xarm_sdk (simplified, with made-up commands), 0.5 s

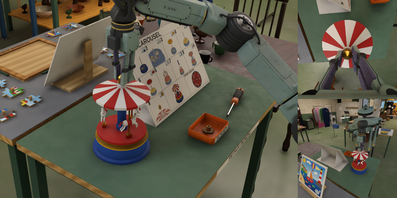R 725 288 267, 0 1 -100, -100 -6 0, 25. Base. Camera -20 1034 835, 55 -65 -52, -74 -67 4
arm.set_servo_cartesian([725.0, 287.5, 266.7, -179.9, 0.5, -86.8])
arm.set_gripper_position(174)
base.move(0.0, 0.0, 0.0)

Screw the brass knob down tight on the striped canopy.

arm.set_servo_cartesian([726.8, 286.0, 266.7, -180.0, 0.7, -91.7])
arm.set_gripper_position(281)
